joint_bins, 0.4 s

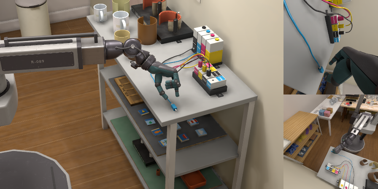R joints 6 89 64 -38 -45 -8, 712 -179 49, 6 -68 -73, 100 6 2, 13, tips 15 25 122, 15 69 123, 6 36 87, -9 31 78, -18 32 70. Torso joints 463. Base. Camera 250 -1534 1105, 20 78 -59, 97 -25 -1

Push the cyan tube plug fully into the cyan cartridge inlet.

127 126 127 123 131 123 36 128 128 128 128 128 128 128 128 128 128 128 128 128 128 128 128 128 128 128
